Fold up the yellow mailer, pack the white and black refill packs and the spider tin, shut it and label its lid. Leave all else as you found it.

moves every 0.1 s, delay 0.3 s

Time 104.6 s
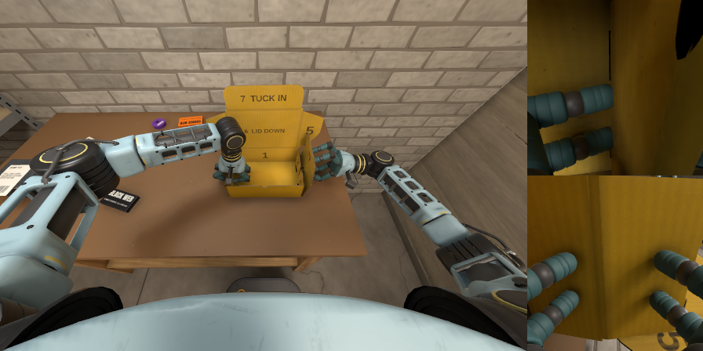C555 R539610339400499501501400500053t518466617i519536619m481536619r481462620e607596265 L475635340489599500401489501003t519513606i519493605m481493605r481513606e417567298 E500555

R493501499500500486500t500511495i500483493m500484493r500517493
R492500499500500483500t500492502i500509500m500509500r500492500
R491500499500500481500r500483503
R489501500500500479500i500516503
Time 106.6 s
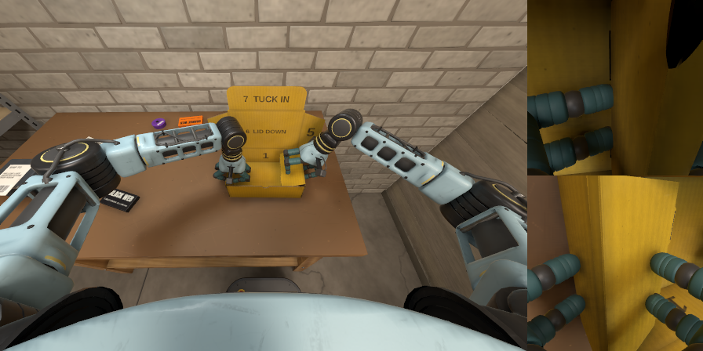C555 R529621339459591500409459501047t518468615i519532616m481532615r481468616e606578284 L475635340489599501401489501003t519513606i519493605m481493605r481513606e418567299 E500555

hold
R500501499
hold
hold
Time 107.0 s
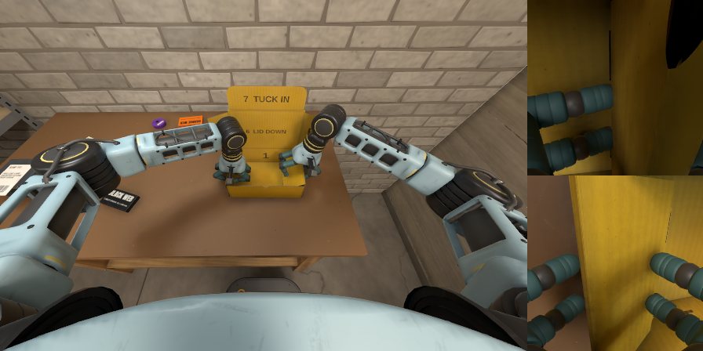C555 R529623339476597500403476501047t518468615i519532616m481532616r481468616e600576289 L475635340489599501401489501003t519513606i519493605m481493605r481513606e418567299 E500555

hold
R501502499500500498500t500505496r500505496
R502504499500500496500i500501500
R502505499500500494500t500502498i500499500
R502505499500500494500t500502500i500494499m500495499r500504500
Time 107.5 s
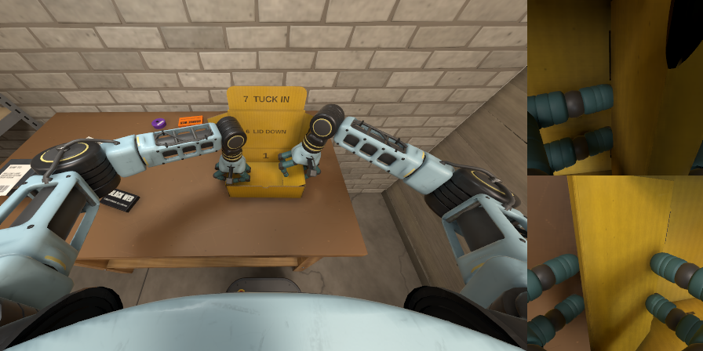C555 R529623339477597500403477501047t518468615i519532616m481532616r481468616e600576290 L475635340489599501401489501003t519513606i519493605m481493605r481513606e418567299 E500555

R502505499500500494500t500502500i500493498m500493498r500504500
R502505499500500495500t500503499i500493497m500492497r500505499
R502505499500500495500r500504498
R502505499500500495500t500503498i500496497m500496497r500505497
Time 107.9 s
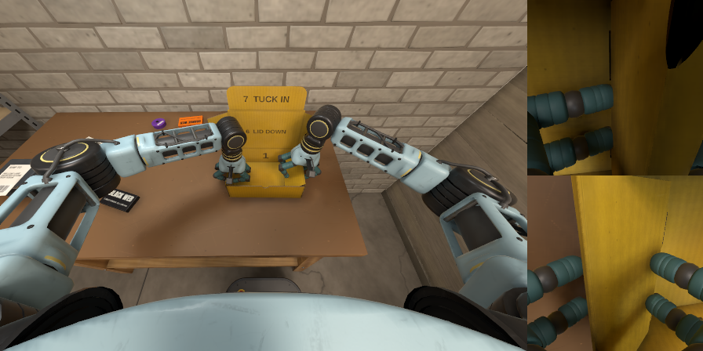C555 R530625339482598500402482501042t519472612i519531615m481531615r481473612e598576291 L475635340489599501401489501003t519513606i519493605m481493605r481513606e418567299 E500555

R503504500500500494500t500503498i500495497m500495497r500505497
R504504499500500495500t500503498i500494496m500494496r500505497
R504503499500500495500t500505496i500492493m500492493r500506495
R505503499500500495500i500492494m500492494r500506496
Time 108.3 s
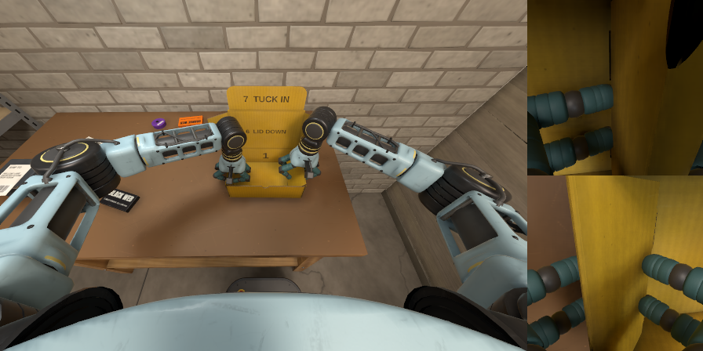C555 R531626339488599500401488501034t519475611i519526613m481525613r481476611e597576292 L475635340489599501401489501003t519513606i519493605m481493605r481513606e418567299 E500555

R506505499500500493500t500507497i500491494m500491494r500508496
R506507500500500492500
R505509500500500493500m500492495r500507497
R504510499500500494500i500492496m500492496
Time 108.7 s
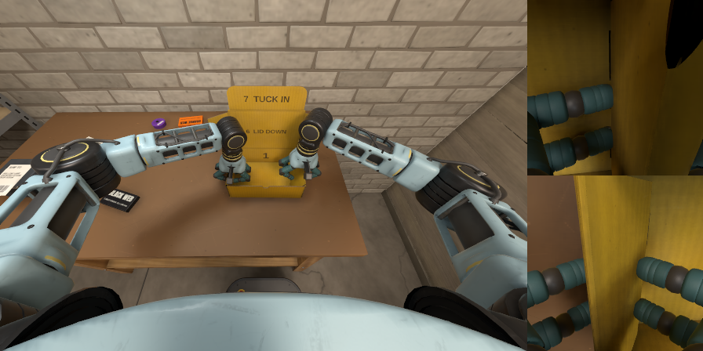C555 R532628339495600500400495501024t518480607i519521608m481521609r481481607e596575293 L475635340489599501401489501003t519513606i519493605m481493605r481513606e418567299 E500555

R502509499t500502498
R502507499500500498500t500503498r500504499
Ri500496499m500496499r500504499
Rt500503497i500497500r500505499
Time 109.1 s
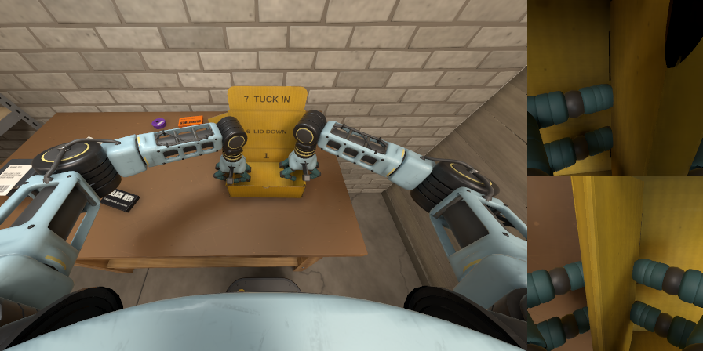C555 R534630339503600500400503501016t518484607i519517606m481517606r481485605e593575294 L476635340489599501401489501003t519513606i519493605m481493605r481513606e418567299 E500555

Rt500503497i500497500
Ri500496500m500496499r500505498
Rt500503496i500496499r500506498
Rt500504496i500496499m500495499
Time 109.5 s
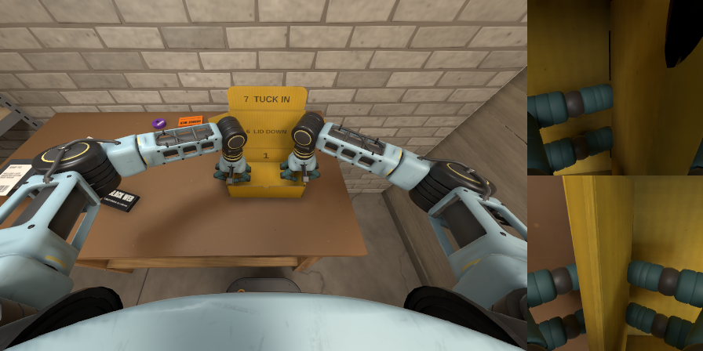C555 R534631339505600500400505501012t518486606i519514604m481514604r481486604e593576294 L476635340489599501401489501003t519513606i519493605m481493605r481513606e418567299 E500555

Ri500495498m500495498r500506497
Rt500504495r500507497
Rt500504495i500495498
Ri500495498m500494498r500507497
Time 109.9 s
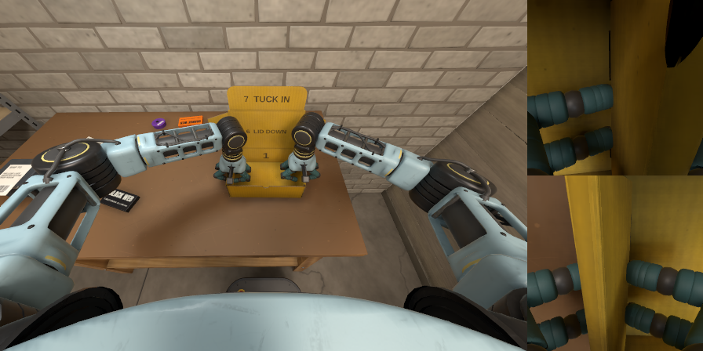C555 R534631339505600500400505501010t519487606i519513604m481513605r481487604e593576294 L475635340489599501401489501003t519513606i519493605m481493605r481513606e418567299 E500555

R499501500t500505494i500494497m500494497r500508496
Lt500491492i500508497r500487487
Ri500494497m500494496r500508495
Rt500505493m500493496r500509495
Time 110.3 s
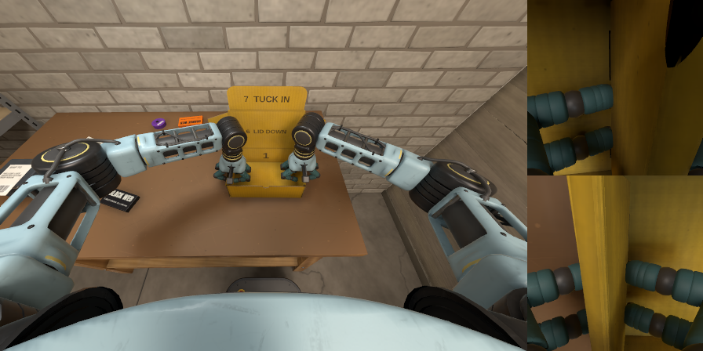C555 R534631339505600500400505502009t519487606i519512604m481512605r481488604e593576294 L475635340489599501401489501003t519513606i519493605m481493605r481513606e418567299 E500555

hold
hold
R499501499t500506493
R499502499
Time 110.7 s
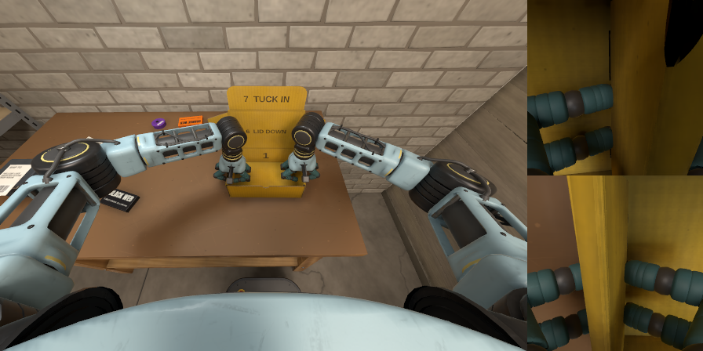C555 R534631339505600500400505502008t519488606i519512604m481512605r481488604e593576294 L475635340489599500401489501003t519513606i519493605m481493605r481513606e418567299 E500555

R499507499
R499511499
R499514499t500505493m500494497r500508496
R498515499i500496499m500496498r500506498
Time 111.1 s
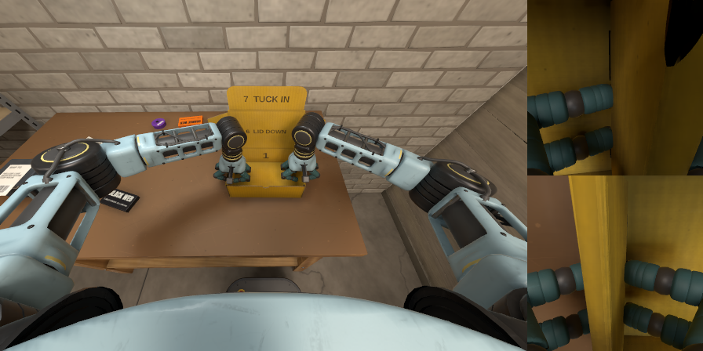C555 R534631339505600500400505502007t519488606i519511604m481511605r481489604e593576294 L475635340489599500401489501003t519513606i519493605m481493605r481513606e418567299 E500555

R498516499t500503496i500495497m500495496r500507497
R498516499
Ri500496498m500496498
R499514499
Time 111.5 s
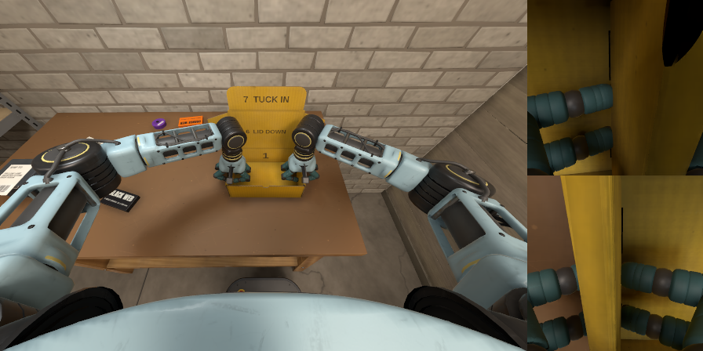C555 R534633340505600501400505502004t519489605i519509602m481509602r481490602e593576295 L475635340489599500401489501003t519513606i519493606m481493605r481513606e418567299 E500555

hold
hold
R499516499t500502497i500498499m500497499r500505498
R499517499t500501500i500499500m500499500r500501500
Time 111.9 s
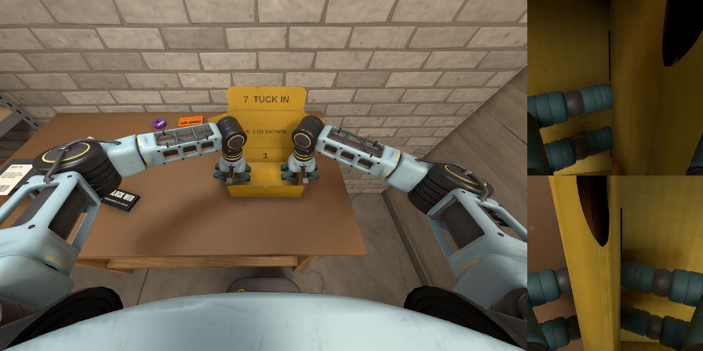C555 R534633341504600501400504502004t519488606i519509601m481509601r481489602e593577295 L475635341489599500401489501003t519513606i519493606m481493605r481513606e418567300 E500555

R499518499t500499500i500501500m500502500r500499500
R499518499t500498500i500502500r500498500
Ri500502500m500502500
hold
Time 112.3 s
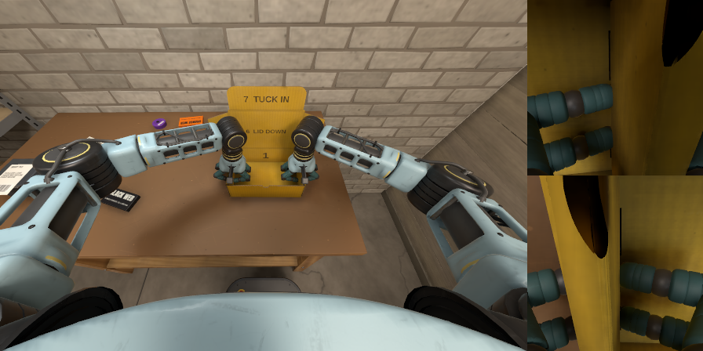C555 R534634341505600501400505502005t519488606i519509601m481509602r481488602e593577295 L475635341489599500401489501003t519513606i519493606m481493605r481513606e418567300 E500555

Rr500501499
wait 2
Rt500493500i500507502m500507502r500494502 Lt500495496i500504498m500504498r500493494
Rt500491502i500509505m500509505r500491505 Lt500501500i500501500m500501500r500501500
Rt500492502i500509505m500509505r500489506 Lt500502500i500498500m500498500r500502500
Rt500497501i500507504m500506504r500495504 Lt500504500i500496500m500496500r500504500
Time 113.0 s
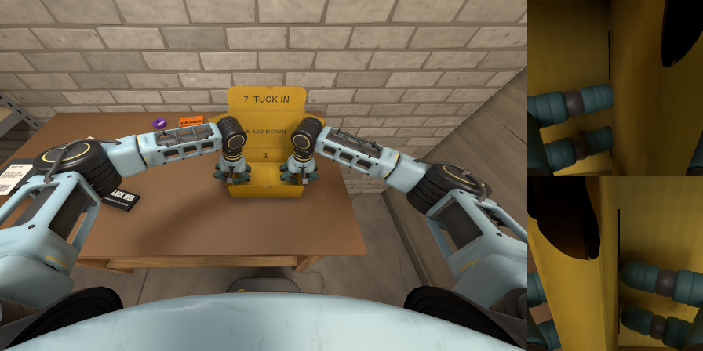C555 R534635341504600501400504501009t519485606i519511602m481512602r481486603e592577295 L475635341489599500401489501003t519513606i519493606m481493605r481513606e418567300 E500555

Rt500500501i500504503m500504503 Lt500508500i500486501m500486501r500508501
Lt500509501i500484502m500484502r500510502
R501515499499500499500i500502501 Lt500505502i500488503m500489503r500505502
Rm500502501 Li500495502
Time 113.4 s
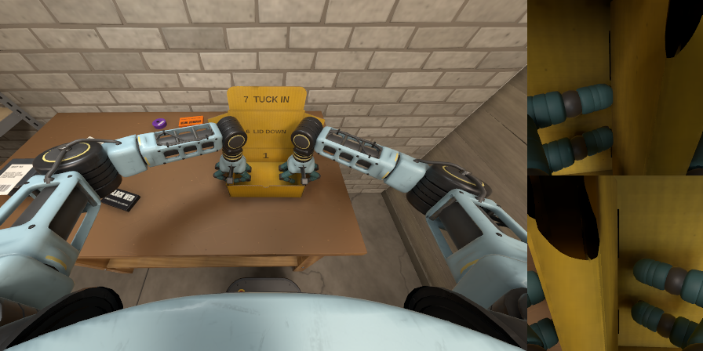C555 R534635341504600501400504501027t519477608i519520607m481520607r481476608e592577295 L475635341489599500401489501008t519515607i519491606m481491606r481516606e418567300 E500555

R501508499i500502502e499499501 L500496501i500497502m500497502r500500501
R501497499i500503502m500503502 L500485501i500497503m500497503
R501482499i500503502 L500470501m500497502
R500464499 L500457500500500500500i500499501m500499501
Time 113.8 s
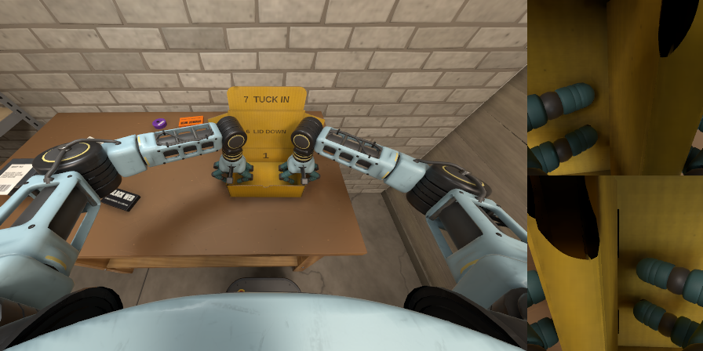C555 R534635341504600501400504501028t519477609i519522608m481522608r481477609e592577295 L475635341489599500401489501028t519523609i519479607m481479607r481523608e418567300 E500555

R500448498i500499500m500499500 L500449498i500501500e497476503
R500441497 L500447496m500501499
R500439498 L500447497
R500439499e499465510 L500448499
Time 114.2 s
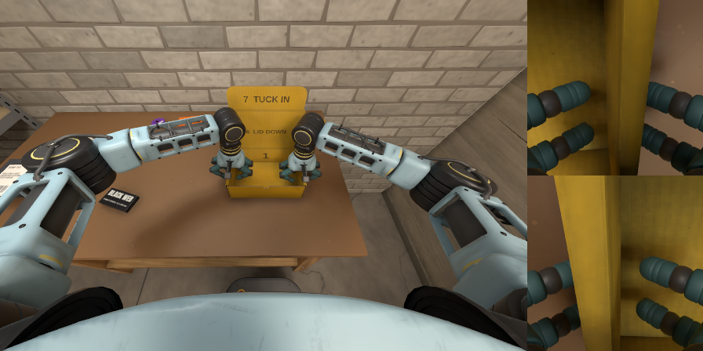C555 R534629339505600500400505501031t519477609i519524610m481524610r481477609e593574294 L475626340489599500401489501031t519523609i519476610m481476610r481523609e417564298 E500555

R500451500e499464509 L500457500
R500470499e501473505 L500474500
L500489499
hold
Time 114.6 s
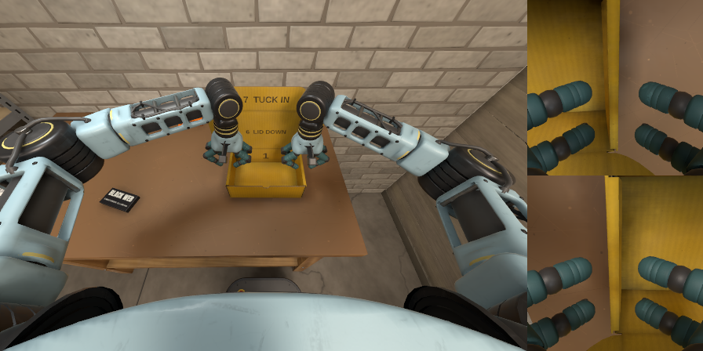C555 R534609339505600500400505501029t519477609i519523609m481523610r481477609e594566297 L475608340489599501401489501030t519523609i519477610m481477609r481523609e416556300 E500555

hold
hold
hold
hold
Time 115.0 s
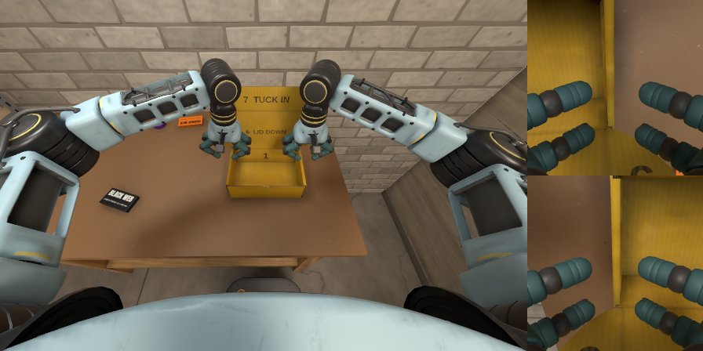C555 R534601339505600500400505501029t519477609i519523609m481523609r481477609e594559298 L475601340489599500401489501030t519523609i519477610m481477609r481523609e416553300 E500555

L499501498
R501500499
hold
L499500499
R500500498
hold
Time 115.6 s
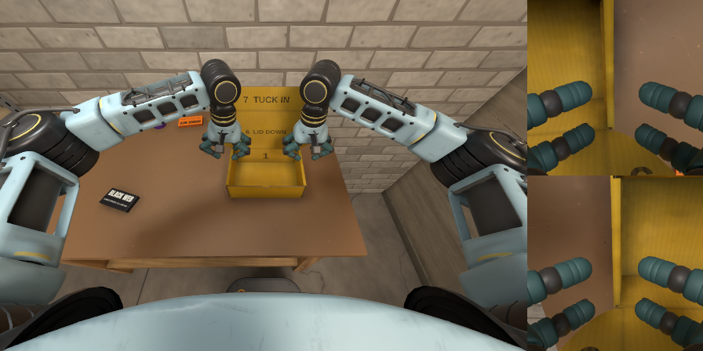C555 R534602339505600500400505501029t519477609i519523609m481523609r481477609e594559298 L475602339489599500401489501030t519523609i519477610m481477609r481523609e416553300 E500555

hold
R500500499 Lt500502503i500498502m500498503r500502503
Lt500511513i500489512m500489513r500511513
Lt500524520i500473520m500474521r500526521
Lt500536518i500466519m500466519r500534519
Lt500530509i500469511m500469511r500531511
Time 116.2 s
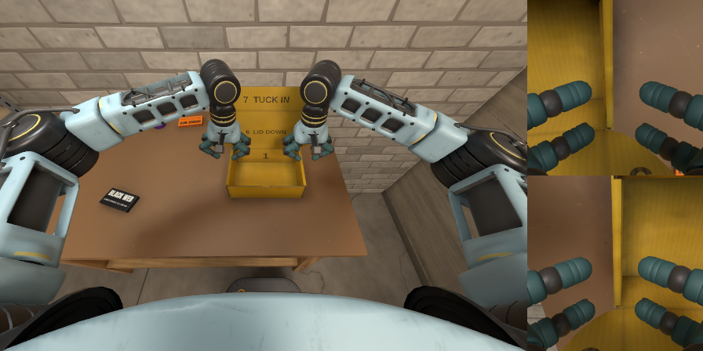C555 R534602339505600500400505501029t519477609i519523609m481523609r481477609e595560298 L475602339489599500401489501032t519525611i519476611m481476610r481524610e416553299 E500555

Lm500481503r500519503
Lt500507500i500490500m500490500r500510500
Lm500496499r500504499
hold
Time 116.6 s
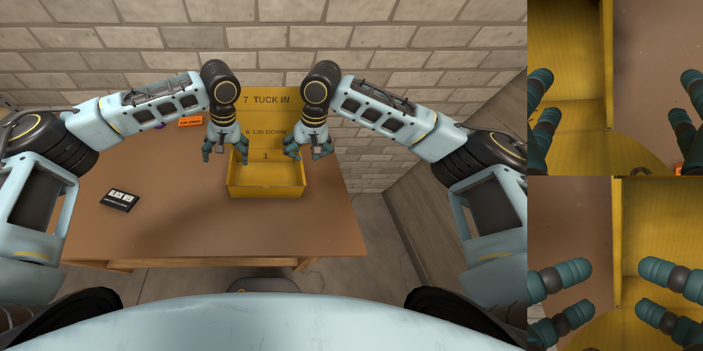C555 R534602339505600500400505501029t519477609i519523609m481523609r481477609e595560298 L475602339489599500401489501105t519562632i519440632m481440632r481560632e416553299 E500555

Rt500498503i500502502m500502502r500499503
Rt500489513i500511512m500511512r500490513
Rt500475520i500527521m500527521r500474521
Rt500464518i500535519m500535519r500465519 Lt500500499
Rt500469509i500531510m500531510r500469510
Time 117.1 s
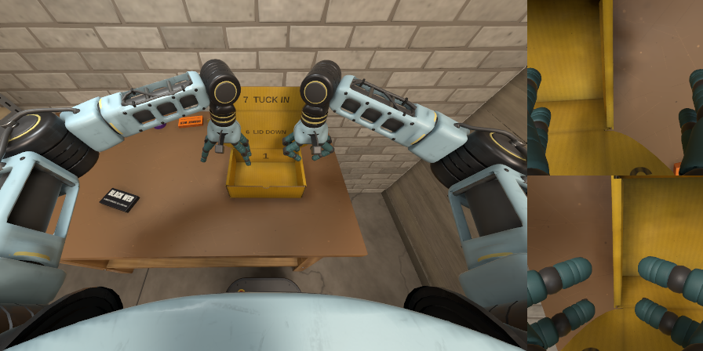C555 R534602339505600500400505501030t519477610i519523610m481523610r481476609e595560298 L475602339489599500401489501112t519566632i519434631m481434631r481566631e416553299 E500555

Ri500520503m500520503r500480503
Ri500510500m500510500r500490500
hold
hold
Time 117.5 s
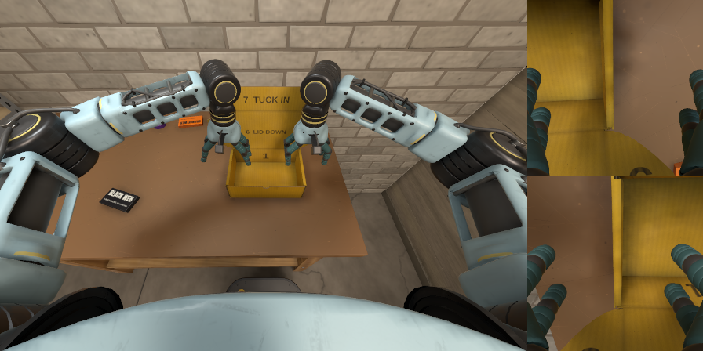C555 R534602339505600500400505501100t519441632i519556631m481556631r481444631e595560298 L475602339489599500401489501112t519566631i519434631m481434631r481566631e416553299 E500555

E508499
E532497
E564495
E592493
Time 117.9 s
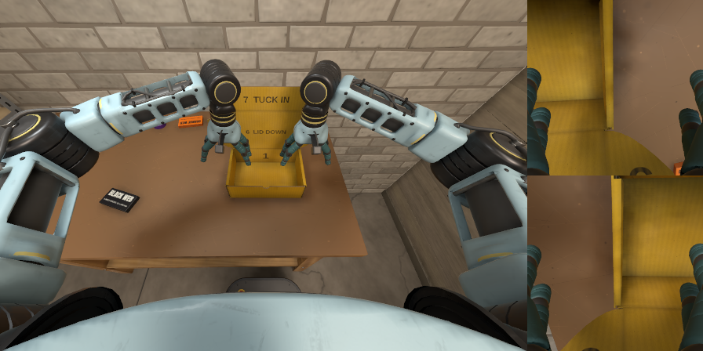C555 R534602339505600500400505501112t519434631i519566631m481566631r481434631e595560298 L475602339489599500401489501112t519566631i519434631m481434631r481566631e416553300 E500555

E603493
E593493
E564496
hold
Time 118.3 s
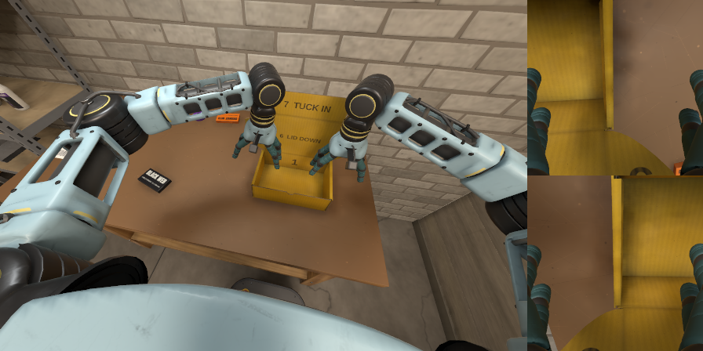C554 R561602326505600499404505528112t519434631i519566631m481566631r481434631e608560271 L504602343489599503405489528112t519566631i519434631m481434631r481566631e437553320 E515554

hold
hold
hold
hold
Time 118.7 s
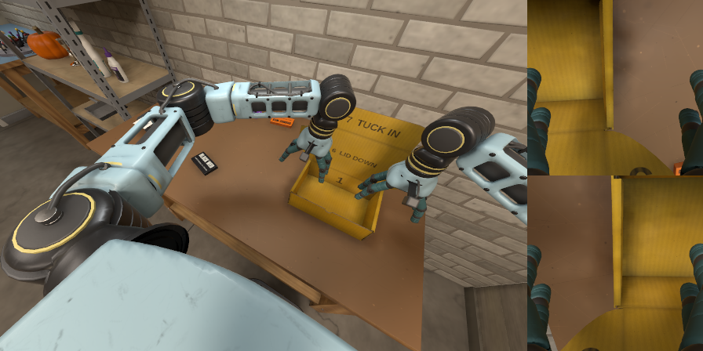C553 R584602307504600497415505553112t519434631i519566631m481566631r481434631e615560241 L534602338491599506415489552112t519566631i519434631m481434631r481566631e463554335 E531553

hold
R510498478500500501500 L478502506500491499500t500496500i500504500m500504500r500496500
R521497457501499502500 L456504513500482498500t500487500i500512500m500512500r500488500
R529496440 L440505518500476498500t500487500m500512500r500488500
R530495435501499502500 L435505519500474498500t500488500i500510499m500511500r500489500e437502495
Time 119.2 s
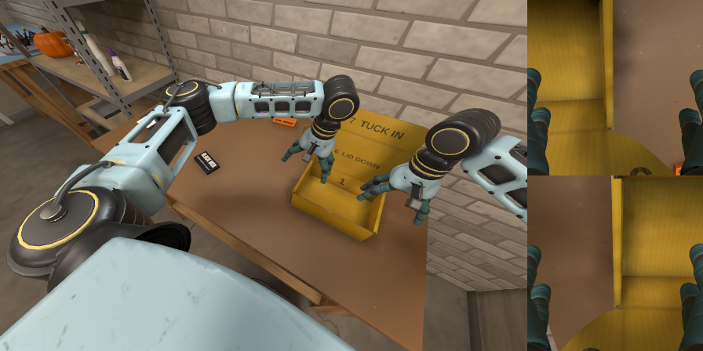C553 R585602306504600497416505553112t519434631i519566631m481566631r481434631e615560240 L535602338491599506416489553112t519566631i519434631m481434631r481566631e463554335 E532553

R531495435501499502500 L434506520500473498500t500495500i500510499m500509500r500491500e438501490
R530496439501499503500 L435507521500473498500t500495500i500504500m500504500r500496500e441499486
R521498457500500502500 L435507521500473499500i500505500m500504500r500496500
R511498477 L435506520500474499500t500493501i500509501m500509501r500491501
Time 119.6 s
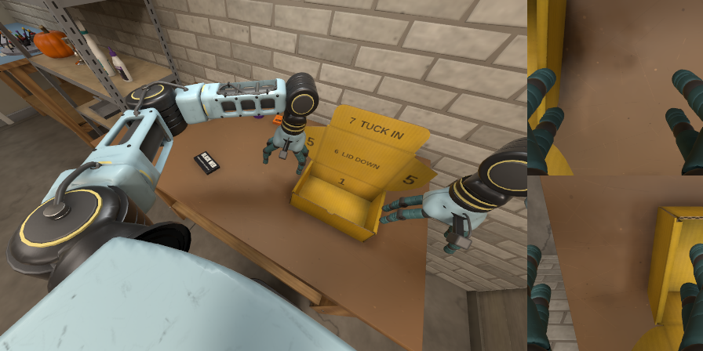C553 R595602287502600500415502552112t519434631i519566631m481566631r481434631e622561221 L515605344493600504404492528088t519551631i519447631m481448631r481552631e446556335 E532553

R503499492 L435506520500474498500t500499500i500502500m500502500r500498500
L434507521500474498500t500492500i500511500m500511500r500489500
L435507521500473498500t500502499i500498499m500498499r500502499
L435506520500473498500
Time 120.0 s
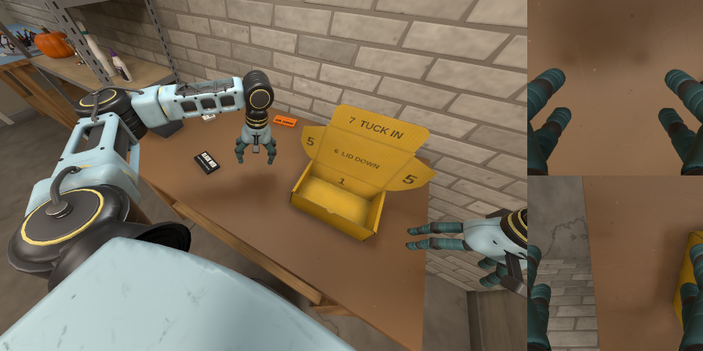C553 R602600274500600501415500552112t519434631i519566631m481566631r481434631e624558202 L493607352494600502400494496075t519546631i519455632m481455632r481545632e425555329 E532553

L435505519500473498500t500504500
L435506519501474498500i500497500m500497500
L435506520501474499500
L439506519500475499500
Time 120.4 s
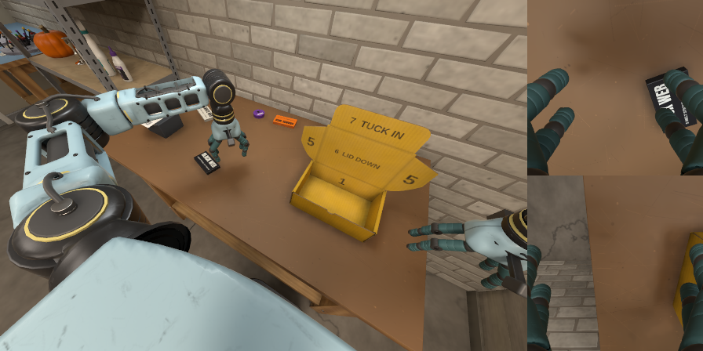C553 R602600274500600500415500552112t519434631i519566631m481566631r481434631e624558202 L471609359498600500407498465075t519546631i519455631m481455631r481545631e410554318 E532553

L457503513500482499500
hold
L494500501
hold
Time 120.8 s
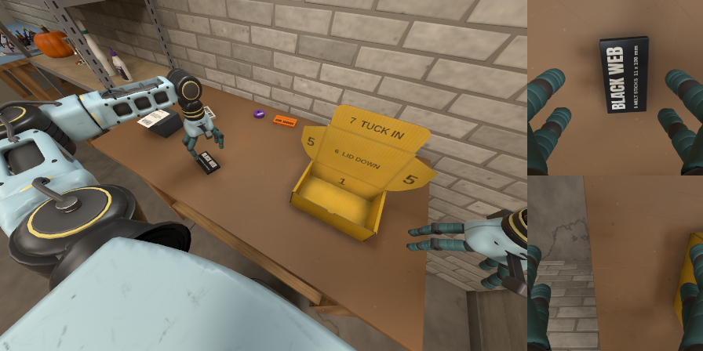C553 R602600274500600500415500552112t519434631i519566631m481566631r481434631e624558202 L449612366500600499422500438078t519547631i519453631m481453631r481546631e400552309 E532553

hold
hold
hold
hold
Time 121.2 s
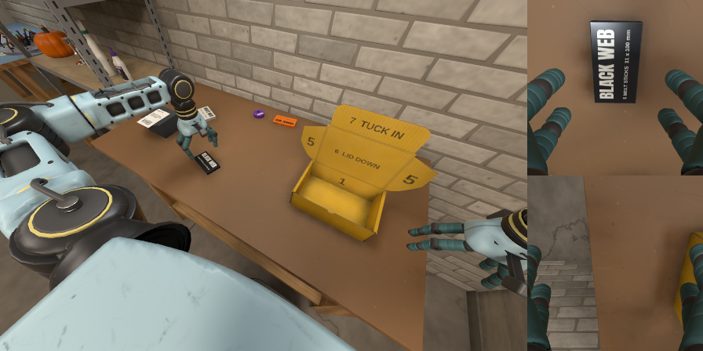C553 R602600274500600500415500552112t519434631i519566631m481566631r481434631e624558202 L446612367500600500425500434078t519547631i519453631m481453631r481546631e399551307 E532553

R501499498 L501498499
hold
hold
R500500499
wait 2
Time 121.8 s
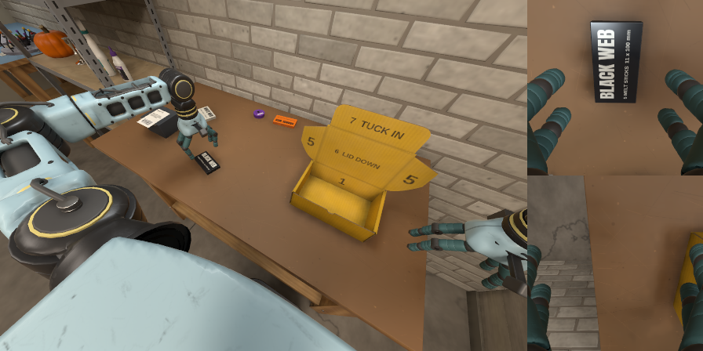C553 R602600274500600500415500552112t519434631i519566631m481566631r481434631e624558202 L446612367500600500425500434078t519547631i519453631m481453631r481546631e399551307 E532553

L501516498t500497500i500505500m500505500r500494500
L501531498t500488500i500519500m500519500r500481500
L501539498t500495500i500508500m500508500r500492500
L500536498t500501500i500498500m500498500r500503500
L500532498
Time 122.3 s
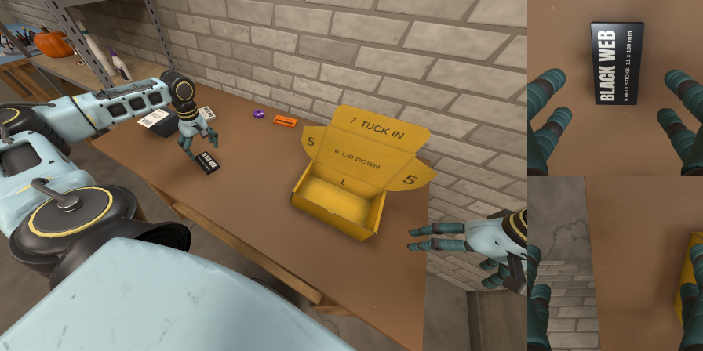C553 R602600274500600500415500552112t519434631i519566631m481566631r481434631e624558202 L447614367500600500425500434073t519545631i519455631m481455631r481544631e399551307 E532553

L500527498
L500518498
L500509499
hold
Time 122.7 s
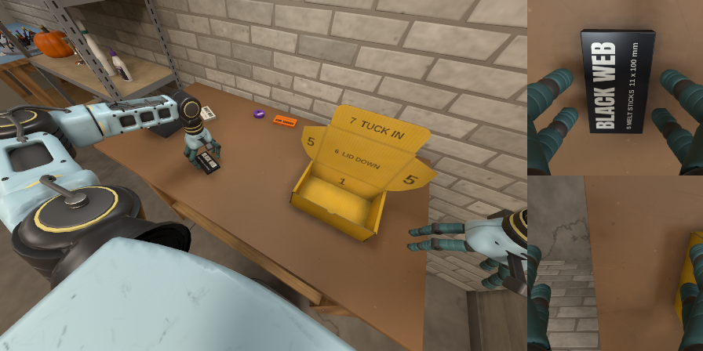C553 R602600274500600500415500552112t519434631i519566631m481566631r481434631e624558202 L447627367500600499425500434068t519543631i519458631m481458631r481542631e400553308 E532553

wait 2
Lt500495500i500505500m500504500r500495500
hold
Lt500495500m500504500r500495500
Lt500495500i500505500m500505500r500495500
